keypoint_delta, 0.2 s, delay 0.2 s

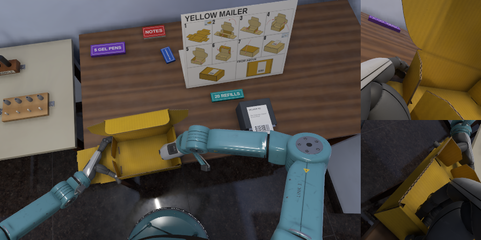R -9 911 200, 16 97 21, -97 19 -17, 19, tips 15 29 124, 21 63 124, 4 64 124. L -211 937 182, 92 37 14, 16 -1 -99, 96, tips 15 36 106, 21 -129 107, 5 -130 108. Base. Camera 1736, 1 94 34, 100 -1 0

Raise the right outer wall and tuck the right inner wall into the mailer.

R514495502457510492489499497t502518495i500489497m500495499 L500500500499500505501500496t500500500i500499500m500500500 B500500500
